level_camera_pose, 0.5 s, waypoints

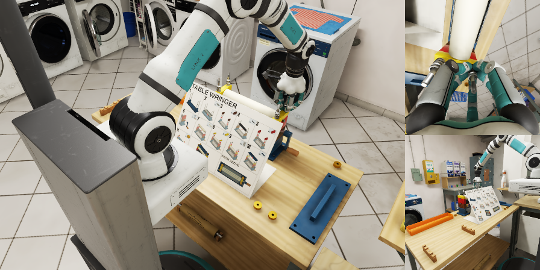R 319 664 908, 1 100 6, 97 -3 22, 16, tips 0 -16 147, 14 -5 148, 9 13 147, -10 14 148, -16 -5 147. Base. Camera 879, 0 67 75, 100 1 0
R580666477501600506597497522016t500500500i500500500m500500500r500500500l500500500 B500500500

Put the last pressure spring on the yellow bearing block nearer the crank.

R580666477501600506597498522034t500490500i511497499m507509500r494508499l490497500
